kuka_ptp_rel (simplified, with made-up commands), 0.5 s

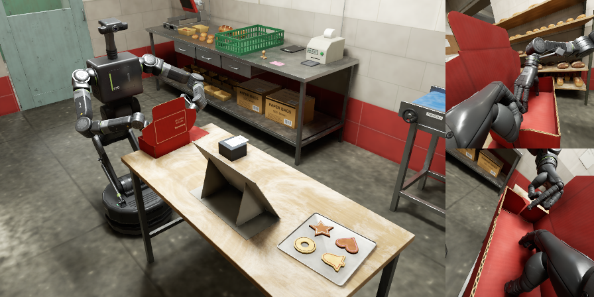R joints 54 21 -57 84 70 -67 -30, 495 -3 836, 1 1 -100, 23 97 1, 86, tips 15 -4 124, 21 96 125, 4 96 124, -13 97 122, -27 96 107. L joints 52 50 -59 90 124 -47 -38, 474 117 903, -18 -59 -79, -59 71 -38, 0, tips 21 -44 80, 17 -48 125, 6 -43 74, -10 -40 66, -22 -39 60. Torso joints 290. Base. Camera 2184 -841 1879, -69 52 -50, 62 78 -4

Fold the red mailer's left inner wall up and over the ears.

R: GRIP(82.8)
L: PTP_REL {A1 -20.75, A2 7.32, A3 19.76, A4 6.53, A5 14.53, A6 5.18, A7 -26.79}
